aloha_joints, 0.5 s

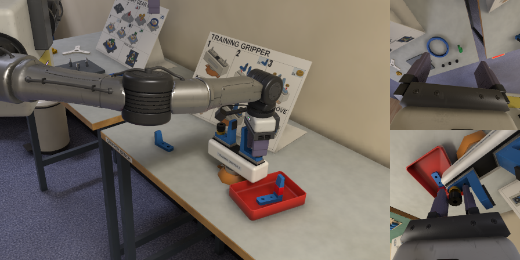R joints 91 25 -102 63 -84 79 -148, 665 -190 134, 0 0 -100, -11 99 0, 33. L joints -8 112 17 113 113 -89 28, 392 453 341, 0 0 -100, 0 -100 0, 94. Torso joints 358. Base. Camera 432 -1179 745, 6 87 -49, 100 -6 2
[-0.142, 1.946, 0.303, 1.974, 1.970, -1.557, 0.486, 1.00, 1.582, 0.431, -1.786, 1.104, -1.464, 1.384, -2.589, 0.35, 0.358, 0.000, 0.000, 0.000]

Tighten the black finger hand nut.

[-0.142, 1.946, 0.303, 1.974, 1.970, -1.558, 0.486, 1.00, 1.589, 0.427, -1.800, 1.104, -1.458, 1.382, -2.886, 0.21, 0.357, 0.000, 0.000, 0.000]
